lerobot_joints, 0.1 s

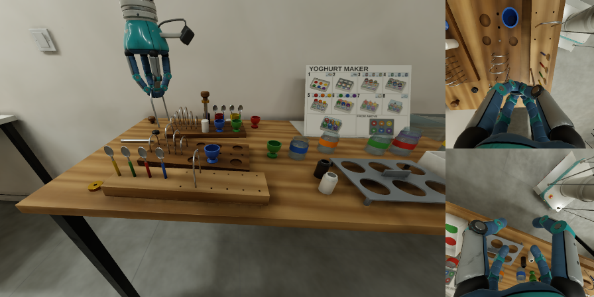R joints 99 79 -100 122 99 -69 -32, 388 -299 191, 1 1 -100, -2 100 1, 59, tips 0 -36 123, 36 0 123, 0 36 123, -36 0 123. L joints 100 77 -99 109 -75 75 -71, 437 330 220, -1 1 -100, -46 -89 0, 0, tips 0 3 123, 6 0 123, 0 -5 124, -6 0 123. Torso joints 447. Base. Head 24 30. Camera 159 37 284, 79 35 -50, 41 -91 0
{"right_j1.pos": 98.6, "right_j2.pos": 78.9, "right_j3.pos": -100.2, "right_j4.pos": 122.4, "right_j5.pos": 99.4, "right_j6.pos": -69.4, "right_j7.pos": -32.1, "right_grip.pos": 47, "right_thumb_x.pos": 0.0, "right_thumb_y.pos": -36.3, "right_thumb_z.pos": 123.2, "right_index_x.pos": 36.2, "right_index_y.pos": 0.0, "right_index_z.pos": 122.9, "right_middle_x.pos": 0.0, "right_middle_y.pos": 36.2, "right_middle_z.pos": 122.9, "right_ring_x.pos": -36.2, "right_ring_y.pos": 0.0, "right_ring_z.pos": 122.9, "left_j1.pos": 100.2, "left_j2.pos": 77.5, "left_j3.pos": -99.3, "left_j4.pos": 109.0, "left_j5.pos": -74.8, "left_j6.pos": 74.9, "left_j7.pos": -70.8, "left_grip.pos": 0, "left_thumb_x.pos": 0.0, "left_thumb_y.pos": 3.2, "left_thumb_z.pos": 123.4, "left_index_x.pos": 6.5, "left_index_y.pos": 0.0, "left_index_z.pos": 123.1, "left_middle_x.pos": 0.0, "left_middle_y.pos": -5.0, "left_middle_z.pos": 123.6, "left_ring_x.pos": -5.5, "left_ring_y.pos": 0.0, "left_ring_z.pos": 122.9, "t1.pos": 446.8, "forward.pos": 0.0, "left.pos": 0.0, "turn_left.pos": 0.0, "pan.pos": 23.9, "tilt.pos": 30.1}

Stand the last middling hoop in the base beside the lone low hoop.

{"right_j1.pos": 98.6, "right_j2.pos": 78.9, "right_j3.pos": -100.2, "right_j4.pos": 122.4, "right_j5.pos": 99.4, "right_j6.pos": -69.4, "right_j7.pos": -32.1, "right_grip.pos": 47, "right_thumb_x.pos": 0.0, "right_thumb_y.pos": -36.5, "right_thumb_z.pos": 123.3, "right_index_x.pos": 36.5, "right_index_y.pos": 0.0, "right_index_z.pos": 123.0, "right_middle_x.pos": 0.0, "right_middle_y.pos": 36.5, "right_middle_z.pos": 123.0, "right_ring_x.pos": -36.5, "right_ring_y.pos": 0.0, "right_ring_z.pos": 123.0, "left_j1.pos": 97.3, "left_j2.pos": 78.1, "left_j3.pos": -99.8, "left_j4.pos": 100.0, "left_j5.pos": -74.2, "left_j6.pos": 74.9, "left_j7.pos": -81.5, "left_grip.pos": 0, "left_thumb_x.pos": 0.0, "left_thumb_y.pos": -22.4, "left_thumb_z.pos": 103.0, "left_index_x.pos": -26.6, "left_index_y.pos": 0.0, "left_index_z.pos": 92.9, "left_middle_x.pos": 0.0, "left_middle_y.pos": 30.2, "left_middle_z.pos": 91.2, "left_ring_x.pos": 27.5, "left_ring_y.pos": 0.0, "left_ring_z.pos": 93.1, "t1.pos": 447.1, "forward.pos": 0.2, "left.pos": 0.0, "turn_left.pos": 0.0, "pan.pos": 23.9, "tilt.pos": 30.1}
